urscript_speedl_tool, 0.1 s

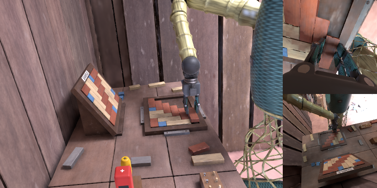R 200 580 1029, 0 100 -1, 100 0 1, 39. Base. Camera 642, -4 42 91, 99 10 0

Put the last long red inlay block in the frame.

speedl(in_tool([-0.009, 0.000, 0.040, 0.00, 0.00, 0.00]), a=5)
rq_move(255)
set_base([0.000, 0.000, 0.00])
